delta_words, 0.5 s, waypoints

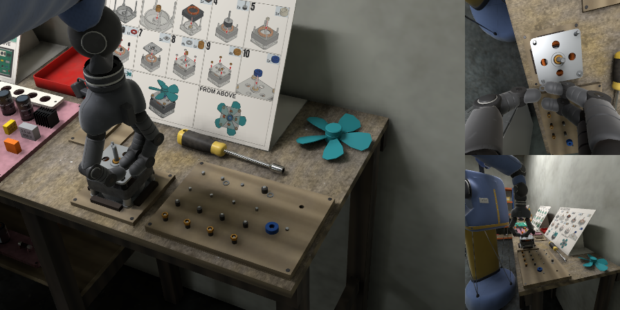R -229 689 846, -1 100 -1, 68 1 73, 2, tips 0 -14 159, 15 12 160, -15 9 159. Camera 766, -5 62 79, 100 7 0

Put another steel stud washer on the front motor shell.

R left 5 down 3 away 4 tipaway 0 close 2t500502499i500497498m500500500
